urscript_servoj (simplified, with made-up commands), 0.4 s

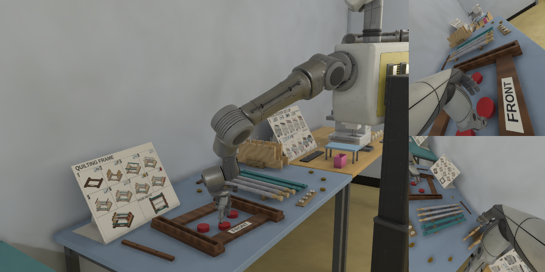R joints 34 104 -26 119 112 -52 -10, 533 -431 533, 0 0 -100, 77 64 0, 104, tips 9 -10 133, 25 112 135, 6 113 135, -11 113 131. L joints 14 71 -64 103 73 -15 -27, 430 389 52, 0 0 -100, -60 80 0, 61, tips 12 -12 134, 25 -89 136, 6 -89 135, -11 -44 72. Torso joints 933. Base. Camera -725 1384 739, 77 -60 -22, -62 -78 -3
right: servoj([0.5889, 1.8134, -0.4586, 2.0841, 1.9533, -0.9085, -0.1741])
right: rq_move(0)
right: set_thumb([0.009, -0.010, 0.133])
right: set_index([0.025, 0.112, 0.135])
right: set_middle([0.006, 0.113, 0.135])
right: set_ring([-0.011, 0.113, 0.131])
left: servoj([0.2521, 1.2307, -1.1179, 1.8041, 1.2814, -0.2628, -0.4734])
left: rq_move(105)
left: set_thumb([0.012, -0.012, 0.134])
left: set_index([0.025, -0.089, 0.136])
left: set_middle([0.006, -0.089, 0.135])
left: set_ring([-0.011, -0.044, 0.072])
set_torso([0.933])
set_base([0.000, 0.000, 0.0000])

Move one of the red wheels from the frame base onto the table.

right: set_middle([0.007, 0.113, 0.135])
left: servoj([0.2598, 1.2224, -1.1245, 1.7910, 1.2954, -0.2646, -0.4852])
left: set_index([0.025, -0.090, 0.135])
left: set_ring([-0.011, -0.044, 0.071])
set_base([0.000, 0.000, -0.0003])
